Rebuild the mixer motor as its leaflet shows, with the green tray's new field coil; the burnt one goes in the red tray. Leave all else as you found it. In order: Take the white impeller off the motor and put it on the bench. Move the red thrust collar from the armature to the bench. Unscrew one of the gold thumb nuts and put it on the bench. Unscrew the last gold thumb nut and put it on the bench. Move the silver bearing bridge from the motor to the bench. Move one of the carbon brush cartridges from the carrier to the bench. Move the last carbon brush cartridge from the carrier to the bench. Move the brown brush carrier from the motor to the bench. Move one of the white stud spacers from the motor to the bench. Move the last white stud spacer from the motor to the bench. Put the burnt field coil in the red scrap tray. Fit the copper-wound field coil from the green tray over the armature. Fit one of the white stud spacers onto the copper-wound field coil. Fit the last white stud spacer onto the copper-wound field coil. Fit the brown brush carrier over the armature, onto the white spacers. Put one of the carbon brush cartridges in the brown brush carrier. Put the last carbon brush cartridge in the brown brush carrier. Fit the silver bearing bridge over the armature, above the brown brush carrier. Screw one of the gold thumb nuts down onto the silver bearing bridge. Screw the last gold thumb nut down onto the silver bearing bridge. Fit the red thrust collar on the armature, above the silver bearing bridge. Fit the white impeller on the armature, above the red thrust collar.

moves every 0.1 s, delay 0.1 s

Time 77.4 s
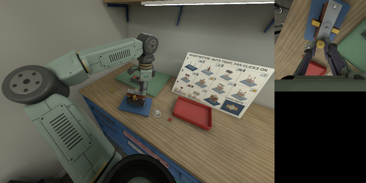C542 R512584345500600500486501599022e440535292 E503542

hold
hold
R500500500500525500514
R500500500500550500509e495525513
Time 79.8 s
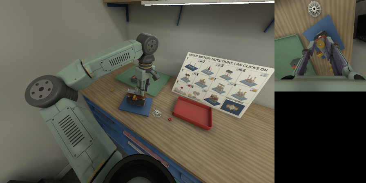C542 R512584345500600500417501444031e439547298 E503542

R500500500500560501500e500500500
R500500500500560501500e501502502
R500501500500561500500e500503501
R500500500500555500500
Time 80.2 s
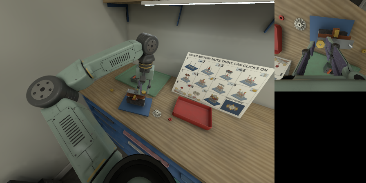C542 R512584345500600500405500531031e439548299 E503542

R499500499500535500500
R500500500500513500500
hold
R500500500
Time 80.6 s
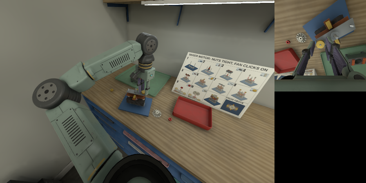C542 R512584345501600500434500575031e439551300 E503542

R500500500500500500482
R500500500500498500500
R500500500500493500500
R500500500500475500500e500486493
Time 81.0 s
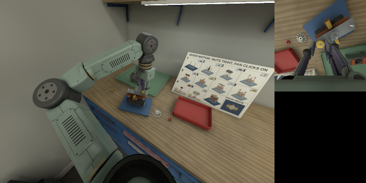C542 R512584345501600500433500575024e439551300 E503542

R500500500500455500500
R500500500500443500500
R500500500500440500500
R500500501500439500500
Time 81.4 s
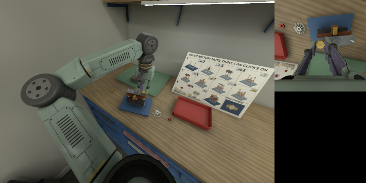C542 R512584345500600500404500527022e439544297 E503542

R500500501500440500500e502488494
R500500500500441500500e500501501
R500500500500439500500e499505503
R499500500500441500500e500499500
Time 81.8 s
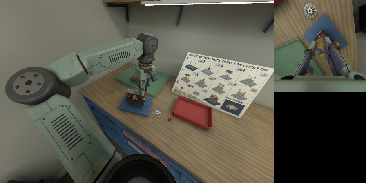C542 R512584345500600500420500441022e439538294 E503542

R499500500500440500500e500499500
R499500500500440500500e500501500
R500500500500440500500e500500500
R500500500500440500500e499502501
